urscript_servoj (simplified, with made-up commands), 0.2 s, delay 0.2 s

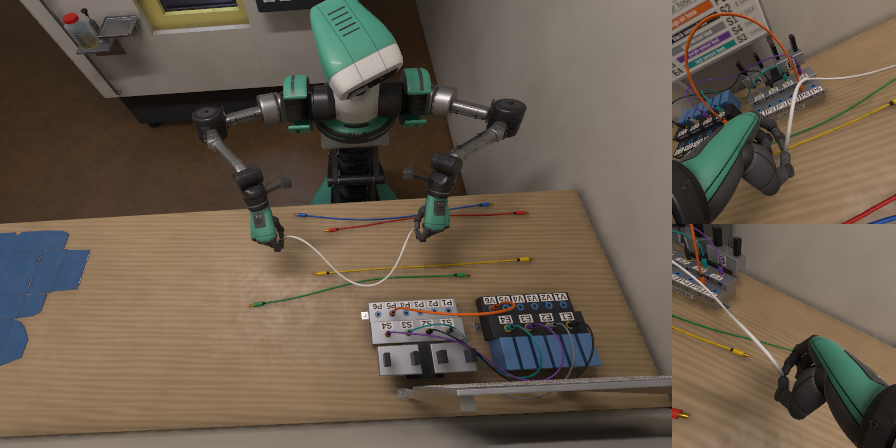R joints 128 69 -97 106 -92 65 -133, 578 -250 125, 1 26 -97, 100 -4 0, 0, tips 18 38 107, 19 53 108, 7 45 62, -10 43 55, -22 42 50. L joints 122 58 -90 110 80 -70 65, 571 155 130, 2 -26 -96, -100 -7 0, 0, tips 19 -37 107, 20 -53 109, 6 -45 62, -10 -43 56, -22 -42 51. Torso joints 157. Base. Camera 967 -60 1003, -45 -3 -89, 3 100 -5
right: servoj([2.2303, 1.2064, -1.6995, 1.8512, -1.6092, 1.1331, -2.3288])
right: rq_move(255)
right: set_thumb([0.018, 0.038, 0.107])
right: set_index([0.019, 0.053, 0.108])
right: set_middle([0.007, 0.045, 0.062])
right: set_ring([-0.010, 0.043, 0.055])
right: set_little([-0.022, 0.042, 0.050])
left: servoj([2.1363, 1.0157, -1.5700, 1.9239, 1.3950, -1.2244, 1.1295])
left: rq_move(255)
left: set_thumb([0.019, -0.037, 0.107])
left: set_index([0.020, -0.053, 0.109])
left: set_middle([0.006, -0.045, 0.062])
left: set_ring([-0.010, -0.043, 0.056])
left: set_little([-0.022, -0.042, 0.051])
set_torso([0.157])
set_base([0.000, 0.000, 0.0000])

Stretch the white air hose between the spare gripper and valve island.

right: servoj([2.2417, 0.9874, -1.7056, 1.8057, -1.6321, 1.1042, -2.0751])
right: rq_move(254)
right: set_thumb([0.019, 0.049, 0.100])
right: set_index([0.021, 0.042, 0.102])
left: servoj([2.1214, 1.0766, -1.5451, 1.8264, 1.4671, -1.1725, 1.0160])
left: set_thumb([0.019, -0.049, 0.100])
left: set_index([0.021, -0.042, 0.102])
left: set_middle([0.006, -0.044, 0.063])
left: set_little([-0.021, -0.041, 0.052])
